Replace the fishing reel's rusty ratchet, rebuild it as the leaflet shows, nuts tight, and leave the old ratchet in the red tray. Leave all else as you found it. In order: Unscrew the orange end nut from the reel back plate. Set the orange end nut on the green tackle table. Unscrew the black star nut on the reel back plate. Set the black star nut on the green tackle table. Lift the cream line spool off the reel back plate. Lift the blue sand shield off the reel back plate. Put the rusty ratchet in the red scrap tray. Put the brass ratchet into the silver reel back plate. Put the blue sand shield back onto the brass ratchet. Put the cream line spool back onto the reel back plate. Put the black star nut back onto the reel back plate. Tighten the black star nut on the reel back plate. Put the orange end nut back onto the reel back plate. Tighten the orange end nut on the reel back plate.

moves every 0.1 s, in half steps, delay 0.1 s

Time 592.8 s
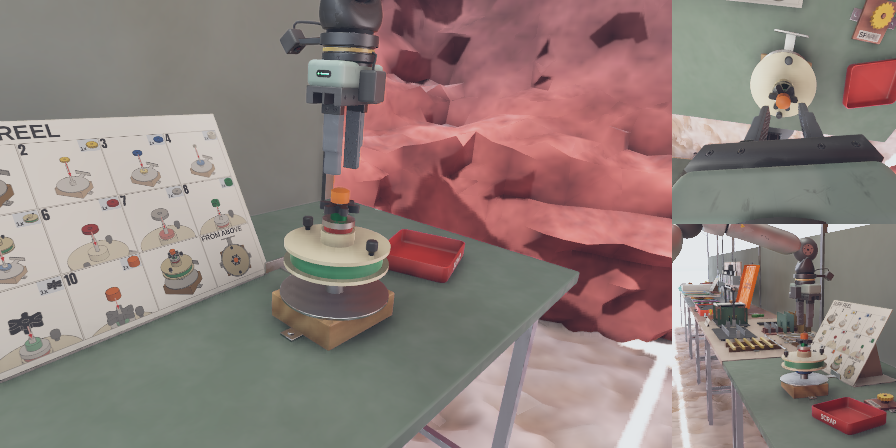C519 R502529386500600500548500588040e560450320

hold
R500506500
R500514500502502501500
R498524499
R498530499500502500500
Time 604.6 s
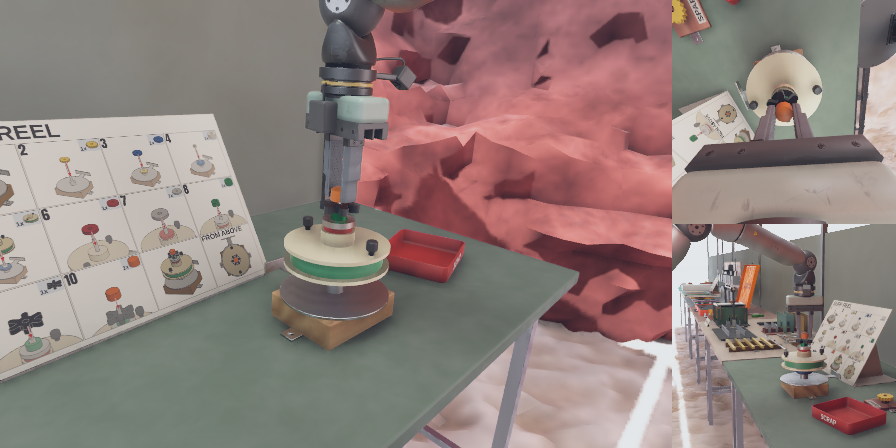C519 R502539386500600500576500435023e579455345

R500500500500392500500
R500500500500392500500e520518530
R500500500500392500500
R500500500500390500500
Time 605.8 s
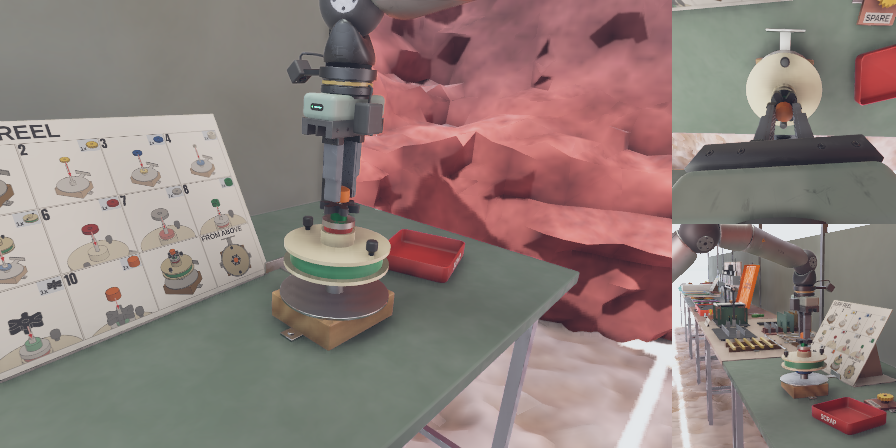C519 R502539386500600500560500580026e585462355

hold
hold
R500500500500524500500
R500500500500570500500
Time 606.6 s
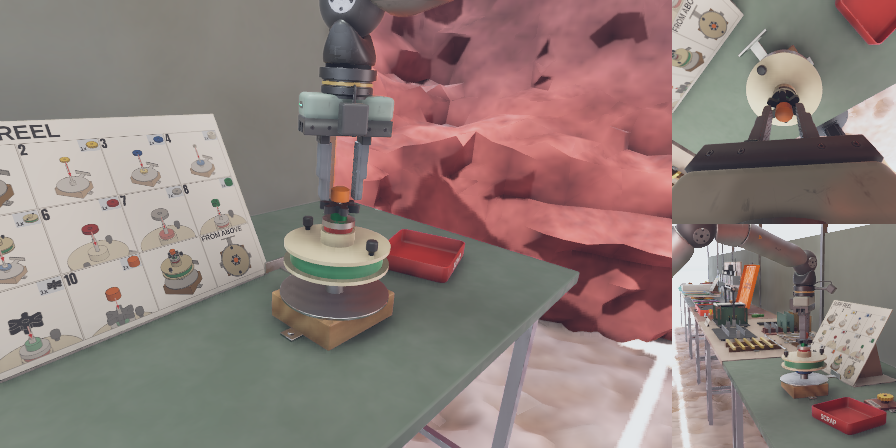C519 R502539385500600500600500505033e582458349

R500500500500608500500
R502500501500608500500
R501500498500608500500
R500500500500608500500
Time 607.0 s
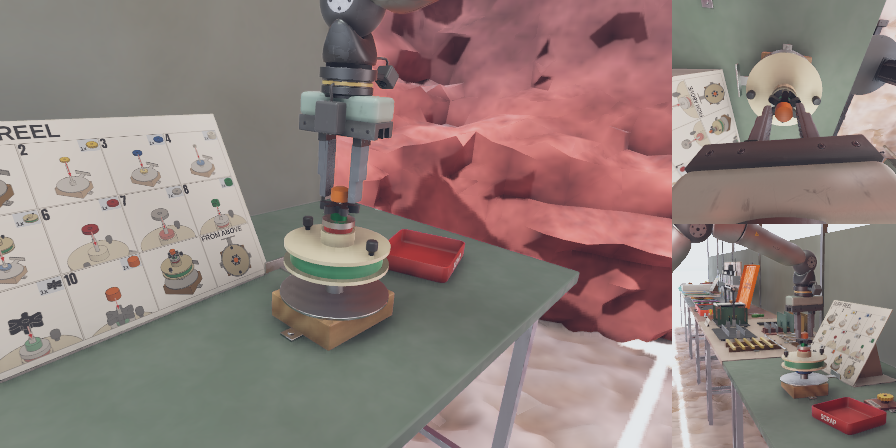C519 R502539385500600500571501430033e578455344

R500500500498608499500
R500500500500610500500
R500500500500610500500
R500500500500608500500
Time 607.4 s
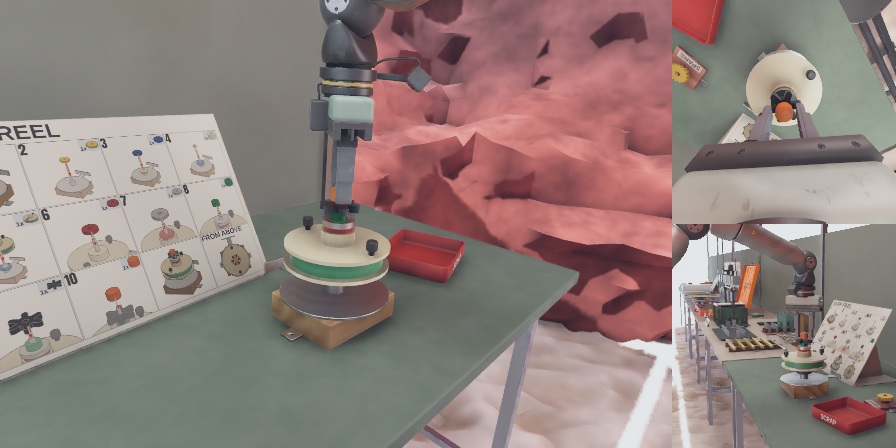C519 R502539385500600500495500400033e574453338

R499500502500608500500
R500498500500608500500
R500498500500608500500e489498487
R500500500500608500500
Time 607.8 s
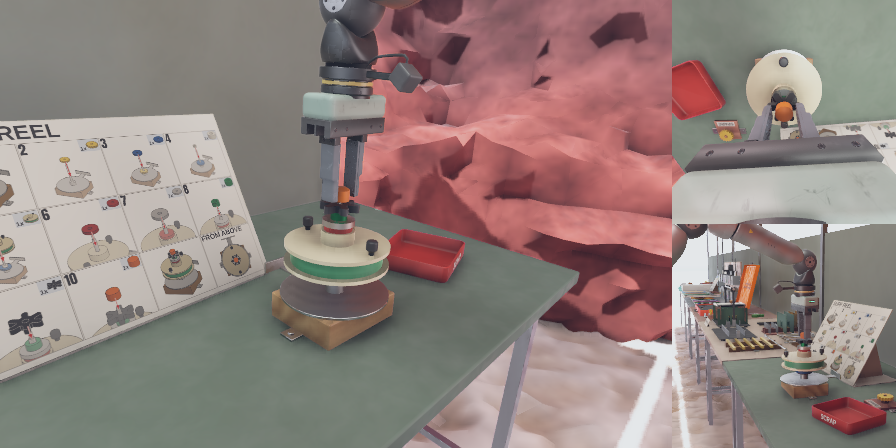C519 R502538386500600500422500437033e571452334

R500502500500608500500
R498502499500608500500
R500500500500610500500
R500500500499610502500
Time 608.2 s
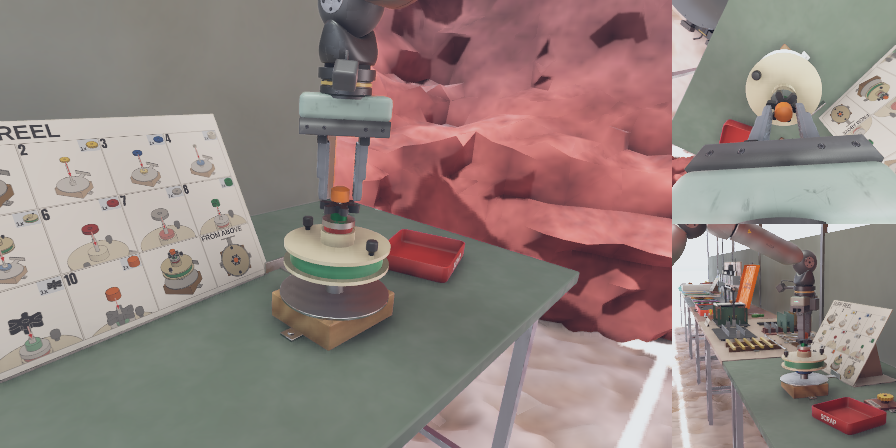C519 R502539386500600500401500516033e567451330

R500500500499608502500
R500500500500608500500
R500500500500608500500
R500500500500608500500
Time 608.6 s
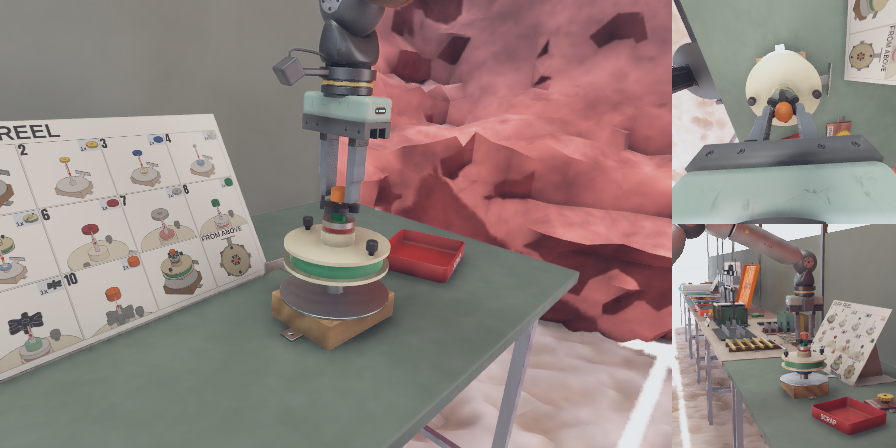C519 R502539385500600500445500584033e564451326

R500500500500610500500
R500500500500608500500
R500500500500608500500
R500500500500608500500
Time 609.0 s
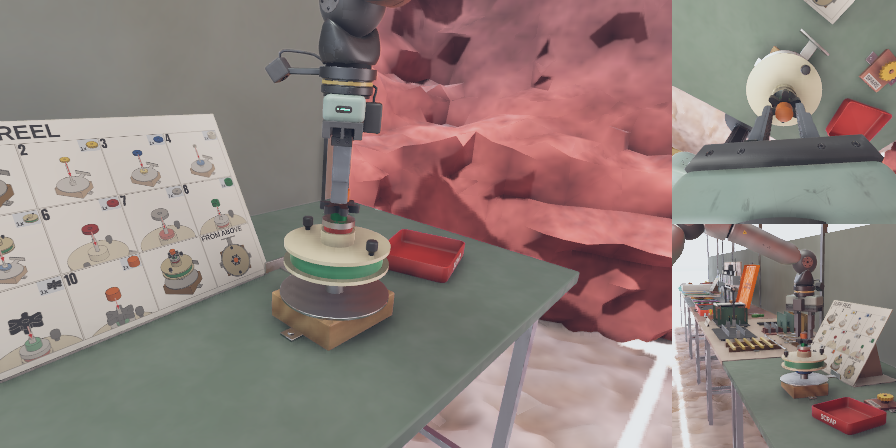C519 R502539386500600500526500597033e560452322

R500500500500584500500e491502492
R500502500500540500500
R502500501
hold
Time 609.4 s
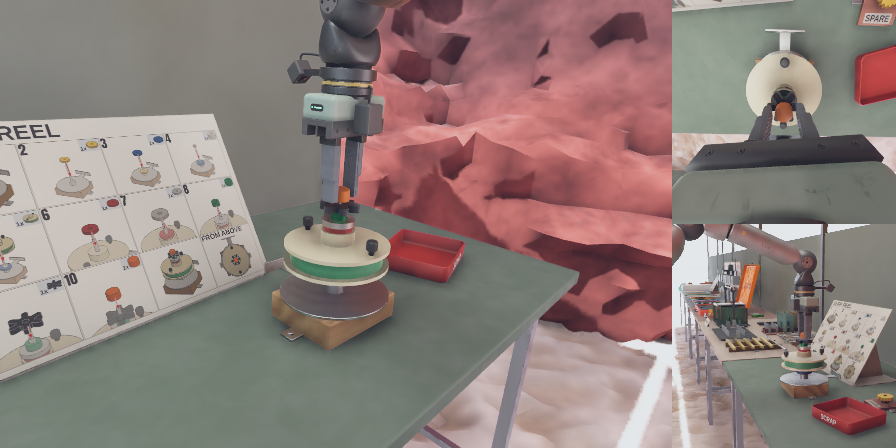C519 R502539386500600500560500580033e559452321

hold
R500500500500500500466
hold
hold
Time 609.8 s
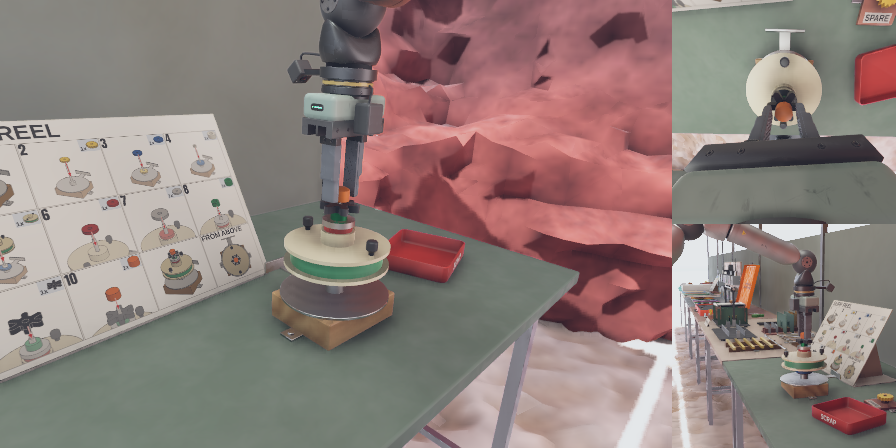C519 R502539385500600500560500580024e559452321

hold
R500500500500474500500
R500500500500430500500
R500498500500400500500
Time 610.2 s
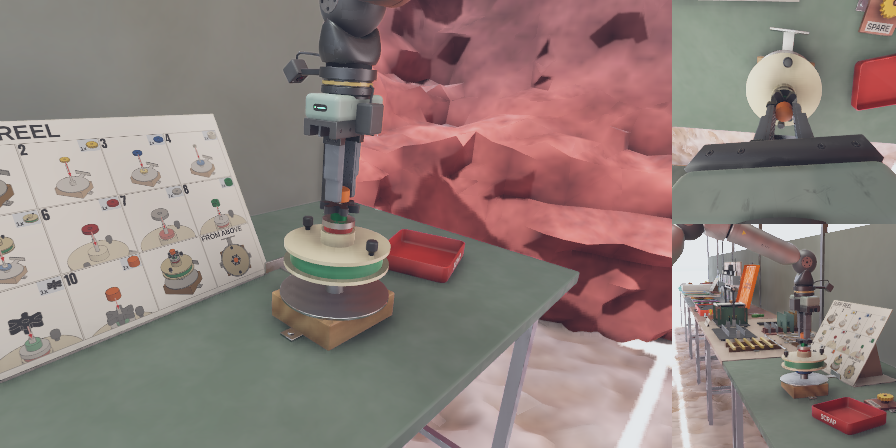C519 R502539385500600500538500592023e560452322

R500498500500392500500
R498496499500392500500
R498496499500392500500
R498496499500392500500
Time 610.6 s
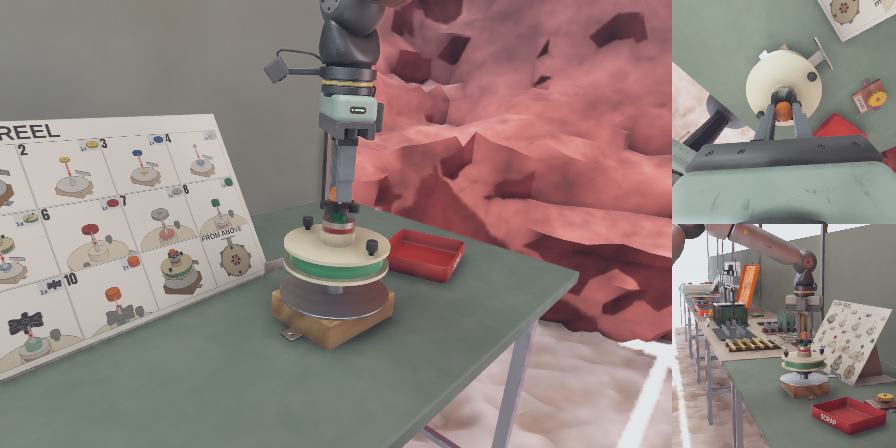C519 R502539386500600500458500591023e563451325

R498496499500390500500
R500496500500390500500
R500496500500392500500
R501496498500392500500
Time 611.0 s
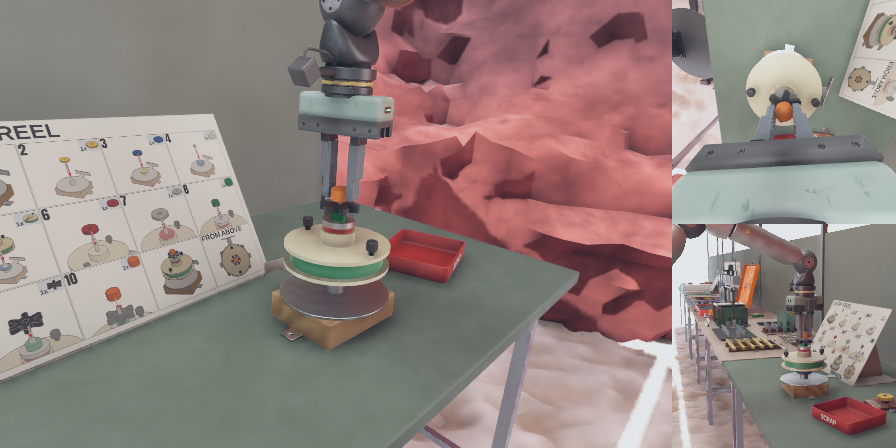C519 R502539386500600500404500529023e567451329

R501496498500392500500
R501496498500390500500
R501496498500390500500e520502521
R501496498500392500500
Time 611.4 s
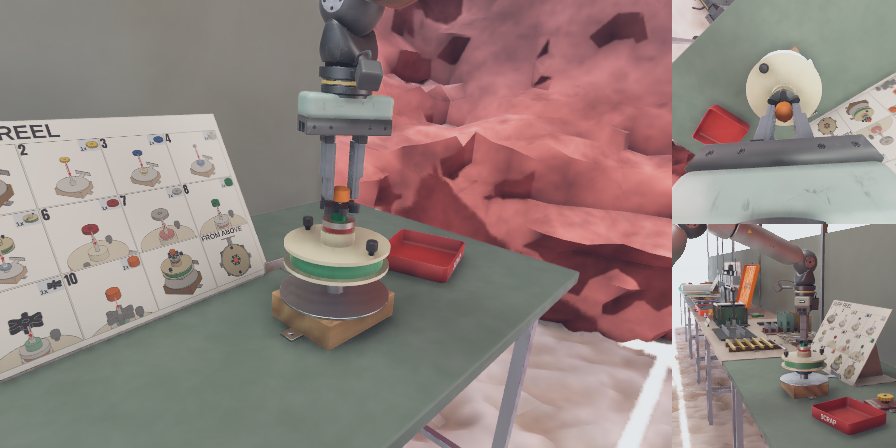C519 R502539386500600500415500448023e570452334

R501496498500392500500
R501496498500390500500
R501496498500392500500
R500496500500392500500
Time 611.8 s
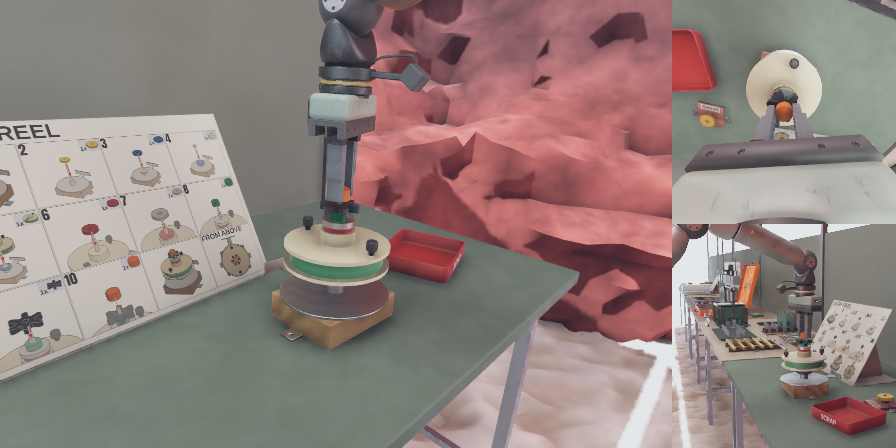C519 R502538385500600500481500402023e574453338

R500496500499390502500
R500500500500392500500
R500502500500392500500e519510527
R500502500500392500500
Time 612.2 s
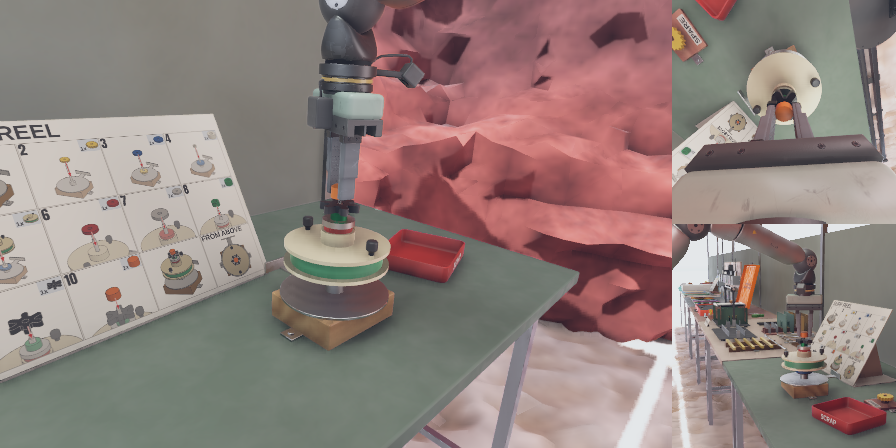C519 R502538385500600500560500420023e578454343

R502502501500392500500
R501500498500392500500
R500498500500390500500
R499500502500390500500
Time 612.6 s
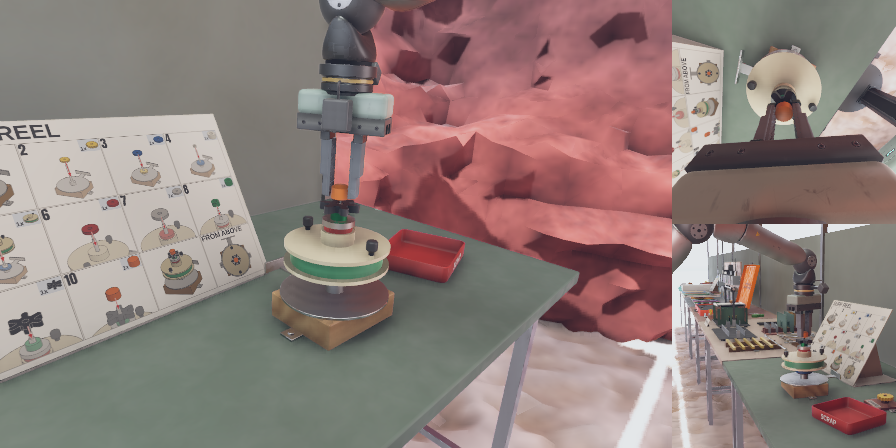C519 R502538385500600500600500492023e581457348

R500500500500392500500
R500500500500392500500e518522529
R500500500500392500500
R500500500500416500500
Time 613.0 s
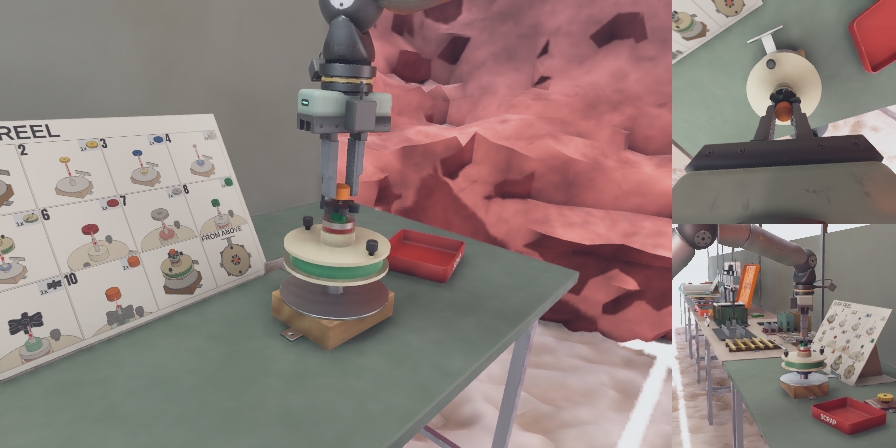C519 R502538386500600500573500568023e585461354

R500500500500460500500
hold
hold
hold
R498490499
